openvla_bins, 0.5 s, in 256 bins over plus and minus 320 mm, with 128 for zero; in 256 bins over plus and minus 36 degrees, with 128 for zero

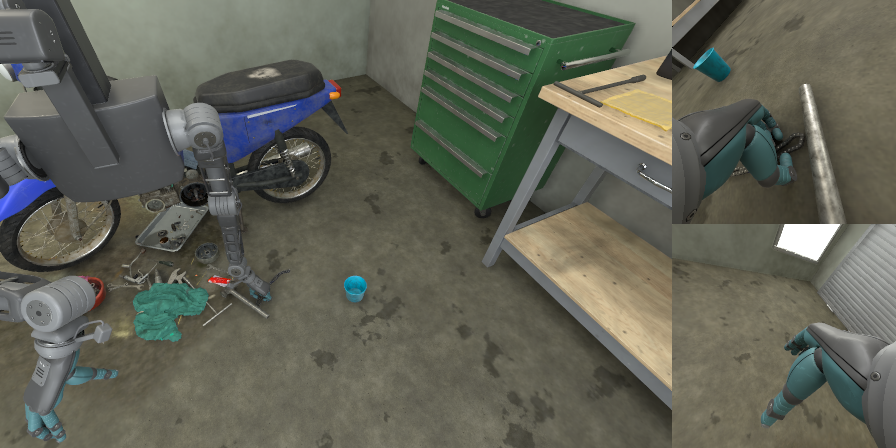R -470 336 633, 10 67 73, -45 69 -57, 96, tips 15 -12 123, 21 106 124, 4 106 125, -13 107 122. L -351 352 1574, -12 67 73, -96 -27 9, 14, tips 17 -27 106, 17 -67 108, 6 -44 74, -10 -40 66. Base. Camera 1370, 0 -70 -72

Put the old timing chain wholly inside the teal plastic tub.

128 128 128 128 128 128 255 128 128 128 128 128 128 128 128 128 128 128 128 128 128 128 128 128 128 35 128 128 128 128 128 128 128 128 128 128 128 128 128 128 128
